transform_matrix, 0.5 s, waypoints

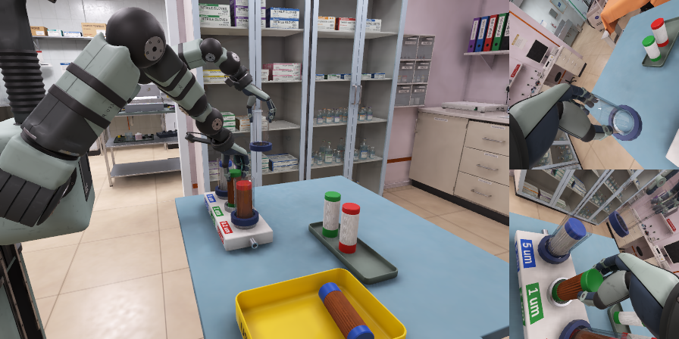R 505 38 148, 0 0 -100, 87 49 0, 32, tips 13 17 104, 18 62 106, 3 61 105, -10 55 102. L 641 151 291, 0 1 -100, -92 38 0, 48, tips 12 -11 104, 18 -71 106, 4 -71 105, -11 -64 102. Base. Camera 239 -758 438, 37 88 -31, 92 -39 -1
right matrix: -0.488 0.873 0.005 0.505 0.873 0.488 -0.002 0.038 -0.004 0.003 -1.000 0.148; gripper: 0.032; thumb: 0.013 0.017 0.104; index: 0.018 0.062 0.106; middle: 0.003 0.061 0.105; ring: -0.010 0.055 0.102
left matrix: -0.384 -0.923 0.003 0.641 -0.923 0.384 0.007 0.151 -0.007 0.000 -1.000 0.291; gripper: 0.048; thumb: 0.012 -0.011 0.104; index: 0.018 -0.071 0.106; middle: 0.004 -0.071 0.105; ring: -0.011 -0.064 0.102
base: 0.000 0.000 0.000

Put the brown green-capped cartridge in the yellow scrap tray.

right matrix: -0.473 0.881 0.005 0.523 0.881 0.473 0.009 0.034 0.005 0.009 -1.000 0.175; gripper: 0.017; thumb: 0.015 0.041 0.097; index: 0.017 0.046 0.102; middle: 0.003 0.053 0.103
left matrix: -0.384 -0.923 0.003 0.641 -0.923 0.384 0.006 0.151 -0.007 -0.001 -1.000 0.292; gripper: 0.032; thumb: 0.014 -0.039 0.097; index: 0.017 -0.053 0.103; middle: 0.005 -0.059 0.102; ring: -0.010 -0.062 0.101
